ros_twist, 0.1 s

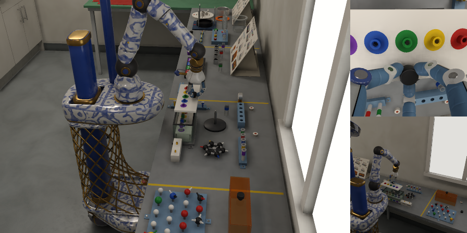R 394 -8 214, -6 17 -98, 52 84 11, 18, tips 0 -17 145, 15 9 146, -15 10 146. Base. Camera 520 -1665 1173, -11 83 -55, 99 12 -1

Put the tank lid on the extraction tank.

twist: {linear: {x: -0.018, y: -0.051, z: -0.091}, angular: {x: 0.03, y: 0.01, z: 0.04}}
gripper: {position: 0.039}
thumb: {thumb_x: 0.000, thumb_y: 0.000, thumb_z: 0.000}
index: {index_x: 0.000, index_y: 0.000, index_z: 0.000}
middle: {middle_x: 0.000, middle_y: 0.000, middle_z: 0.000}
cmd_vel: {linear: {x: 0.000, y: 0.000}, angular: {z: 0.00}}
